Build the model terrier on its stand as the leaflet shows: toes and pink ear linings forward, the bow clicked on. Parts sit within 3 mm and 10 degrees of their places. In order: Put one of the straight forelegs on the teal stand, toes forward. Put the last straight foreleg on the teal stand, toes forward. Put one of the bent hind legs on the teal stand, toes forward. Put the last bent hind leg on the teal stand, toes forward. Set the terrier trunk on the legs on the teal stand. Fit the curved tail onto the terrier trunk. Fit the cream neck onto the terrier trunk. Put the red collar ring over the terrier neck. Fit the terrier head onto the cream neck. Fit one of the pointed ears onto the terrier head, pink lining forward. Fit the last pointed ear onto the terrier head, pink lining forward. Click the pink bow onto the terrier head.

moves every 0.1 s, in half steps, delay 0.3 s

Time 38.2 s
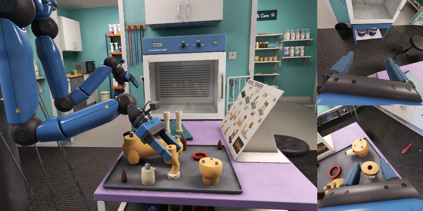C513 R510577408567564462451500413043e394554413 L455545593536565568589500454094e377554522

R500500500500500500490
R500500500500500500490
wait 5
R500472500
R501442502
R508418514500498500500
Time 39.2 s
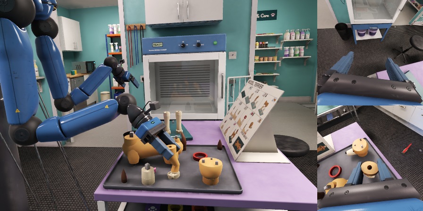C513 R510577408567564462451500413042e394554413 L455545593536565568589500454094e377554522

R515406531500494500500
R524408552500488500500
R534418568500484500500
R540432581500480500500
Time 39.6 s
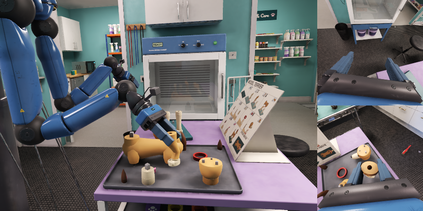C513 R511564410567564463452500412042e397554413 L455545593536564568589500454094e377554522

R540442591500478500500
R538452595500478500500
R536460599502478499500
R533466605502478499500
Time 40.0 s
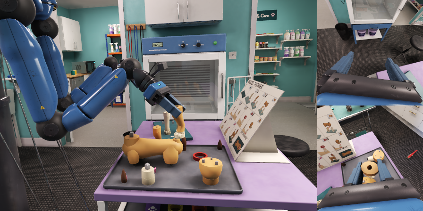C513 R519546429572564473466500406042e415553420 L455545593535565568589500454094e377554522

R531470609500478500500
R527476610500478500500
R522482611502478499500
R518488611502478499500
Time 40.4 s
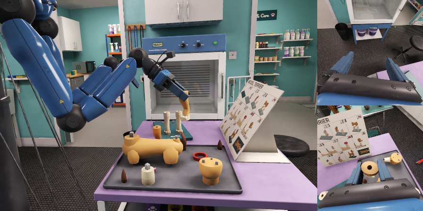C513 R527538452575564485481500402042e427548429 L455545593536564568589500454094e377554522

R512492614500476500500
R506498613500476500500
R502502614502478499500
R498508615503478500500
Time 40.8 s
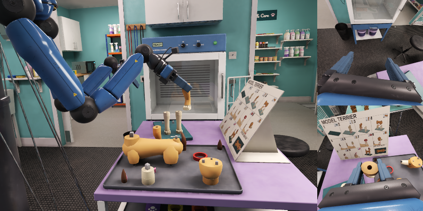C513 R531535473577564497496500400042e432545437 L455545593535565568589500454094e377554522

R492512614501478502500
R487518611500478500500
R483524609502478499500
R478532607502478499500
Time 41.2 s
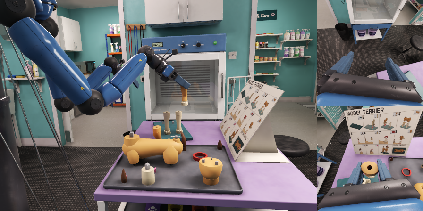C513 R531536499576564510513500401042e435540446 L455545593535565568589500454094e377554522

R478538603500478500500
R475550597500478500500
R474560593503478500500
R477574577503480500500
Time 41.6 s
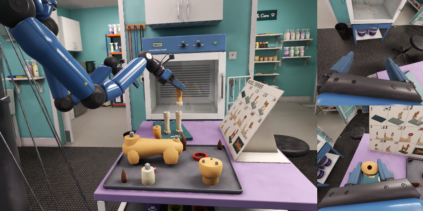C513 R527544526573564523531500405042e435535456 L455545593535565568589500454094e377554522

R482582561500482500500
R488576536500488500500
R493560513
R497534503
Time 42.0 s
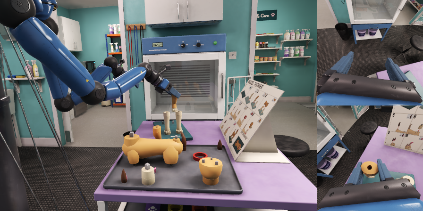C513 R522559544569564534544500410042e434533460 L455545593536565568589500454094e377554522

R499510498
hold
hold
hold
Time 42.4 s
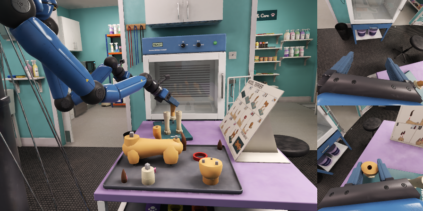C513 R521567546568564536546500411042e433533461 L455545593536565568589500454094e377554522

hold
R502498499
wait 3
R499510498500498500500
R499520498
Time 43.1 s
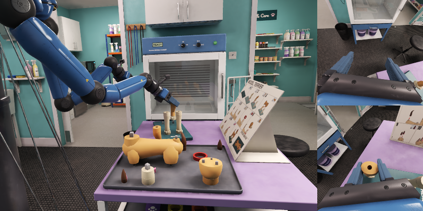C513 R521567545568564536546500411042e433533460 L455545593536565568589500454094e377554522

R500522497
R499518498
R499512498
hold
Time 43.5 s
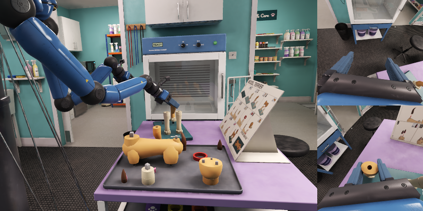C513 R521570545568564536547500412042e433534460 L455545593536565568589500454094e377554522

hold
hold
R500504500
R500510500
R499510498
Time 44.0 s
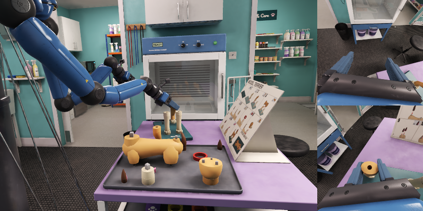C513 R521572545568564536547501412042e433534460 L455545593536565568589500454094e377554522

R499506498500500500513
hold
hold
R502502499
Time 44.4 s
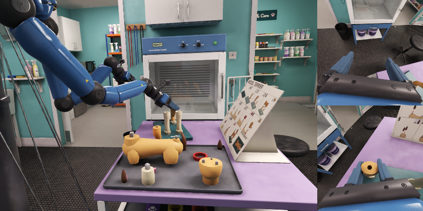C513 R521574545568564537547501412042e433534460 L455545593536565568589500454094e377554522

hold
R500498500
hold
hold
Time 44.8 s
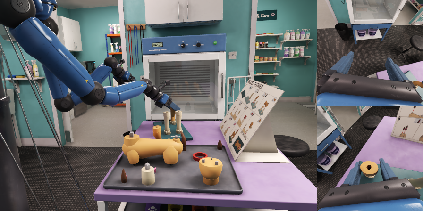C513 R522574545568564536547501412055e433534460 L455545593536565568589500454094e377554522

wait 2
R488480494
R476462483
R468454467
R464456449500502500500
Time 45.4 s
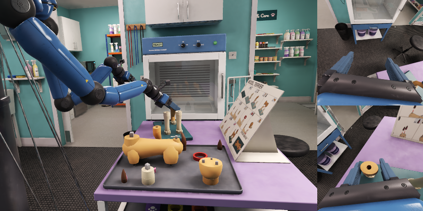C513 R521574545568564536547501412055e433534460 L455545593536565568589500454094e377554522

R464464429500506500500
R464472414499508498500
R465478405499510498500
R465482402500510500500
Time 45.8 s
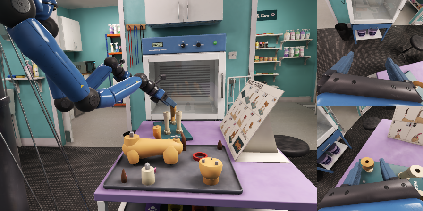C513 R514564536568564536546501411055e426542450 L455545593536565568589500454094e377554522

R467486401500510500500
R467488401500510500505
R467490401498512501500
R468492400498512501500
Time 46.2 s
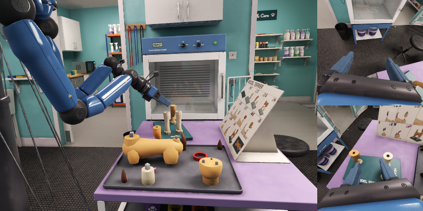C513 R506559516570564531540501408055e416550436 L455545593536565568589500454094e377554522

R471496400499510498500
R472500399499510498500
R472502399498510501500
R475508399498510501500
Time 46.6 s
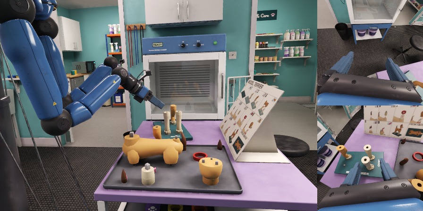C513 R499557497572564526534501406060e409553426 L455545593536565568589500454094e377554522

R482520401500510500500
R491530412500510500500
R502536439
R510538471500504500500
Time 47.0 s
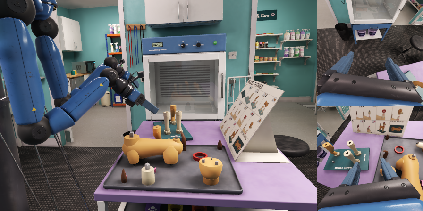C513 R492559472574564520526500404060e394554410 L455545593536565568589500454094e377554522

R510524490
hold
hold
hold
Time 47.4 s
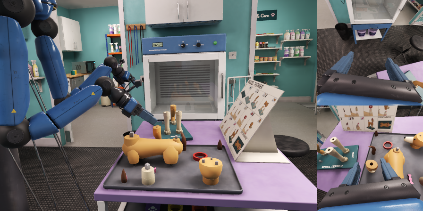C513 R493566461574564517522501403060e388554406 L455545593536564568589500454094e377554522

hold
hold
R508518504
R518536506
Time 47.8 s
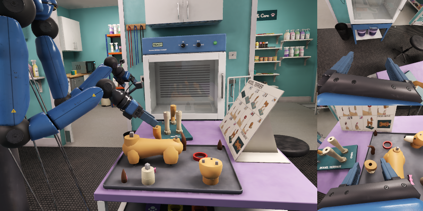C513 R493566461575564517522500402060e388554406 L455545593536565568589500454094e377554522

R521540506
R519536505
R515528503
R511520501
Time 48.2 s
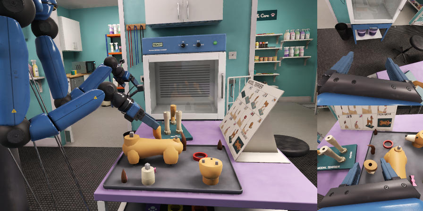C513 R496571461575564517522500402060e389554407 L455545593536565568589500454094e377554522

R506510501
hold
hold
R500498500500500500460
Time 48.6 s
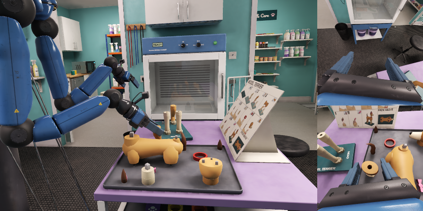C513 R499577462575564517522500402060e390554408 L455545593536565568589500454094e377554522

R500500500500500500460
R500500500500500500460
hold
R500498500500500500460
R500498500500500500460
R500498500500500500490
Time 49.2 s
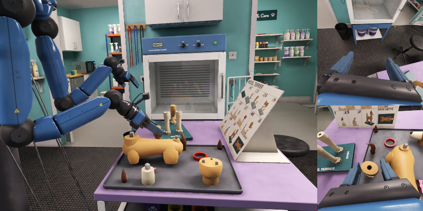C513 R499577462575564517522500402042e390554408 L455545593536565568589500454094e377554522

R500500500500500500490
R500500500500500500490
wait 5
R497474503
R493452513499498498500
R480452545500496500500
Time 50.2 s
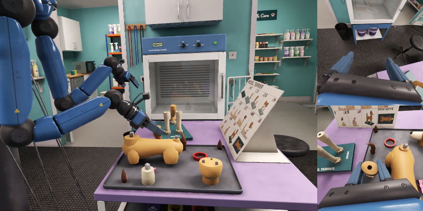C513 R499577462575564517522500402040e390554408 L455545593536565568589500454094e377554522

R467464573500492500500
R462476593500486500500
R463484601500484500500
R470488603500484500500
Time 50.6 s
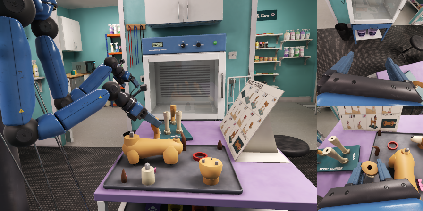C513 R496569469574564519524500403040e392554409 L455545593536564568589500454094e377554522

R479490604501484502500
R488492607501482502500
R500494608500482500500
R514496607500482500500
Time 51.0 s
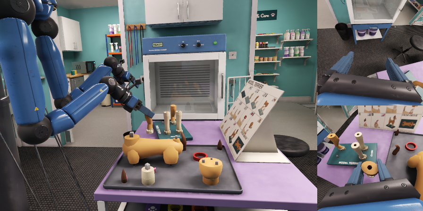C513 R488565494571564528536500407040e401554417 L455545593535565568589500454094e377554522

R524496604500482500500
R536498599501484502500
R545500597503484500500
R553502591502484499500
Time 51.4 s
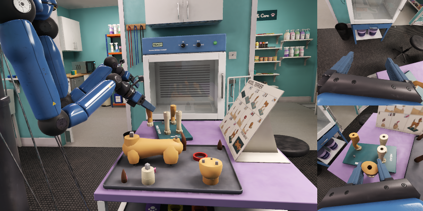C513 R490564515568564536547499412040e408553428 L455545593536565568589500454094e377554522

R555506581500484500500
R546510563500490500500
R534512542500494500500
R519508521
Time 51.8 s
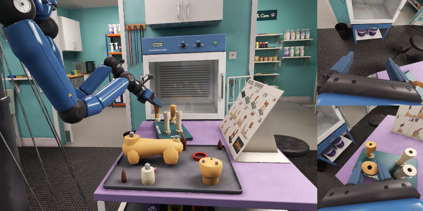C513 R502565538562565544558500419040e421545447 L455545593536565568589500454094e377554522

hold
hold
hold
R499510498502500499500
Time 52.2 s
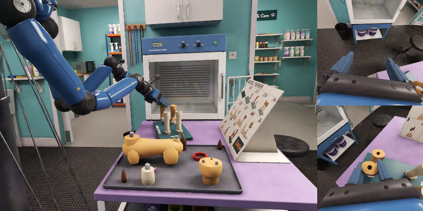C513 R506567544561565546560500420040e425541452 L455545593536565568589500454094e377554522

R499520498
R499524498
R499520498
hold
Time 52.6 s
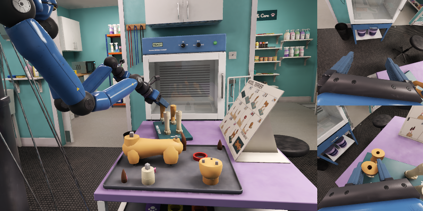C513 R506569544561564546560500420040e425542451 L455545593536565568589500454094e377554522

hold
R500500500
hold
hold
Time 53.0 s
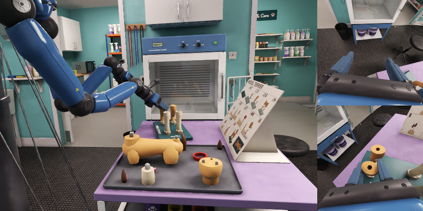C513 R506572544561564547560500420040e424542451 L455545593536565568589500454094e377554522

R500504500
R500508500
R499508498
R499508498500500500513
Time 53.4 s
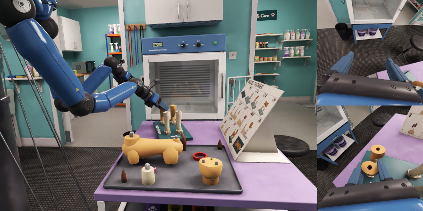C513 R506572544561564546560500420040e424542451 L455545593536565568589500454094e377554522

hold
hold
hold
hold
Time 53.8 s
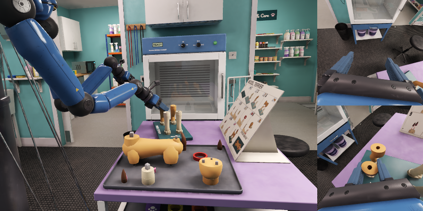C513 R506574544561564547560500420040e424542451 L455545593536565568589500454094e377554522

hold
hold
hold
hold
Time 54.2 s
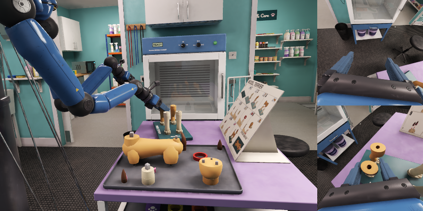C513 R506574544561564546560500420053e424542451 L455545593536565568589500454094e377554522

hold
R490478490
R478458479 L502500493
R475444459500504500500 L511504460499504498500
R475440438500508500500 L521508424497508497500
